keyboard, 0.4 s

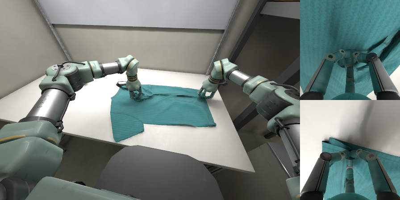R 375 474 524, 3 98 18, -43 18 -88, 2, tips 0 -10 143, 7 3 142, -8 4 142. L -103 472 510, 0 100 1, -63 -1 78, 0, tips 0 7 144, 5 -2 143, -5 -2 144. Base. Camera 499, 0 70 71, 100 0 0

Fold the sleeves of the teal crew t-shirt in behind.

R> d1 r6 w1 i1 z19 L> a1 r15 w4 i2 e1 thumb 0 23 20 index 30 -17 31 middle -30 -18 32
